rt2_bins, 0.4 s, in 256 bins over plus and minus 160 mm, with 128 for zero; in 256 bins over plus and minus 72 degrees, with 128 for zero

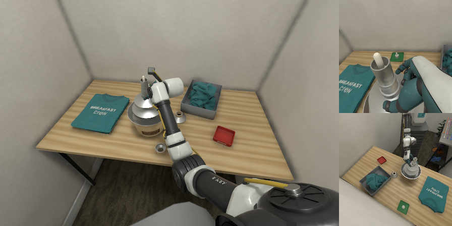R 664 -166 278, 40 58 -71, 82 -57 0, 46, tips 15 5 124, 15 89 125, 6 43 74, -10 40 66, -21 39 59. Base. Head -23 46. Camera 67 -34 750, 64 -27 -72, -39 -92 0

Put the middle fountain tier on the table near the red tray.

0 130 131 123 128 128 128 153 128 130 128 128 125 128 128 128 129 128 128 129 128 128 129 128 128 128 128 128
